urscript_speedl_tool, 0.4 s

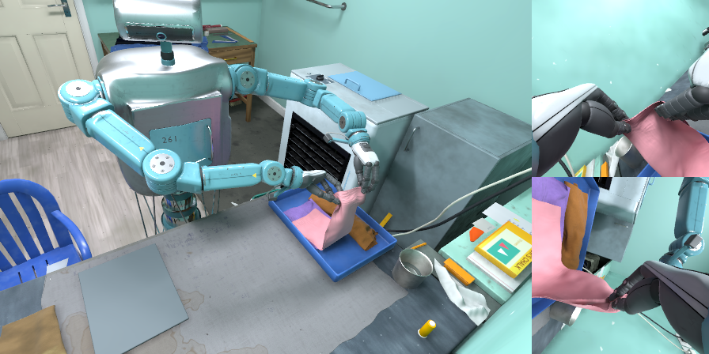R 266 602 647, 77 42 -47, 57 -12 81, 0, tips 12 41 124, 23 48 125, 1 51 127. L 344 567 664, 8 86 -50, -25 50 83, 0, tips 15 -38 125, 21 -50 125, 4 -48 125. Base. Camera 814, 6 64 77, 100 -9 0

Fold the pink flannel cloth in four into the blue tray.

speedl(in_tool([0.009, -0.009, 0.021, 0.03, 0.00, 0.01]), a=5) # right
rq_move(255) # right
set_thumb([0.000, 0.000, 0.000]) # right
set_index([0.000, 0.000, 0.000]) # right
set_middle([0.000, 0.000, 0.000]) # right
speedl(in_tool([-0.010, -0.012, 0.028, 0.00, 0.00, 0.00]), a=5) # left
rq_move(255) # left
set_thumb([0.000, 0.000, 0.000]) # left
set_index([0.000, 0.000, 0.000]) # left
set_middle([0.000, 0.000, 0.000]) # left
set_base([0.000, 0.000, 0.000])
